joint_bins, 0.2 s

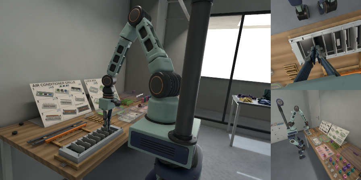R joints 28 31 19 133 -29 20 16, 367 -64 827, 0 0 -100, -1 100 0, 5. Torso joints 359. Base. Camera -138 610 1211, 44 -88 -17, -88 -46 8

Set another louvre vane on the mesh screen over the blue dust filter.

128 128 128 128 128 128 128 26 128 128 128 128
